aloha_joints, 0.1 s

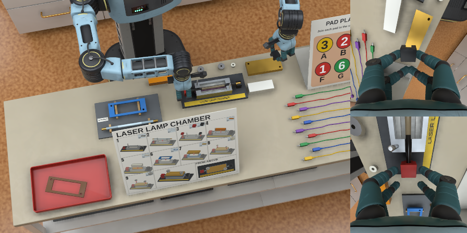R joints 93 16 -90 91 -87 90 -93, 449 4 846, 0 1 -100, 98 -21 0, 40, tips 19 -28 131, 19 28 131, -19 28 131, -19 -28 131. L joints 102 69 -86 92 -85 105 -150, 475 390 937, 0 0 -100, -99 -11 0, 22, tips 18 18 130, 19 -20 131, -19 -4 126, -19 6 126. Torso joints 562. Base. Camera 1239 -310 2625, -36 13 -92, 36 93 -1
[1.781, 1.198, -1.503, 1.599, -1.485, 1.832, -2.613, 0.19, 0.018, 0.018, 0.130, 0.019, -0.020, 0.131, -0.019, -0.004, 0.126, -0.019, 0.006, 0.126, 1.620, 0.282, -1.574, 1.594, -1.527, 1.572, -1.622, 0.35, 0.019, -0.028, 0.131, 0.019, 0.028, 0.131, -0.019, 0.028, 0.131, -0.019, -0.028, 0.131, 0.562, 0.000, 0.000, 0.000]

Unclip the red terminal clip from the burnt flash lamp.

[1.781, 1.198, -1.503, 1.599, -1.485, 1.832, -2.613, 0.06, 0.018, -0.011, 0.116, 0.019, 0.024, 0.101, -0.019, 0.022, 0.106, -0.019, -0.021, 0.106, 1.620, 0.282, -1.573, 1.594, -1.527, 1.572, -1.622, 0.21, 0.019, -0.016, 0.131, 0.019, 0.016, 0.131, -0.019, 0.016, 0.131, -0.019, -0.016, 0.131, 0.562, 0.000, 0.000, 0.000]
